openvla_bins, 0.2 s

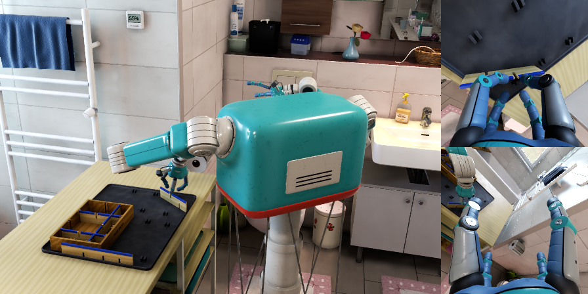R 133 -183 1895, -93 19 30, 21 -38 90, 126, tips 0 -73 123, 72 0 123, 0 72 123, -72 0 123. L -187 159 1897, -23 77 59, -97 -23 -7, 30, tips 0 22 123, 22 0 123, 0 -22 123, -21 0 123. Base. Camera 1754, 1 -92 -38

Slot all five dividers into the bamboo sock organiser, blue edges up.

128 128 128 128 128 128 255 128 128 128 128 128 128 128 128 128 128 128 128 128 134 129 128 127 130 59 128 127 128 127 128 128 128 129 128 130 128 128 128 128 128
